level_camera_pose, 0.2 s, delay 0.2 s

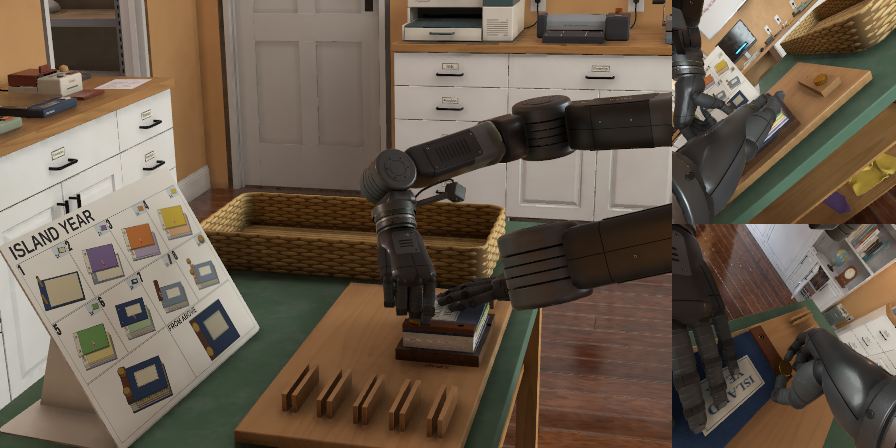R 103 596 1430, 0 100 0, 21 0 -98, 13, tips 17 27 107, 17 66 108, 6 43 74, -10 40 66, -21 39 60. L 239 645 1497, -25 96 14, 84 29 -46, 30, tips 55 -104 75, 26 -143 97, 4 -153 102, -18 -145 97, -39 -121 88. Base. Camera 667, -1 29 96, 100 3 0
R526649607500600500521500402013t500500500i500500500m500500500r500500500l500500500 L560661624475596514584529454030t500500500i500500500m500500500r500500500l500500500 B500500500

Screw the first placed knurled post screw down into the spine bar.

R526649607500600500539500408009t500503498i501494497m500500498r500500498l500500499 L560662624476596513585527454027m499506507l499498497
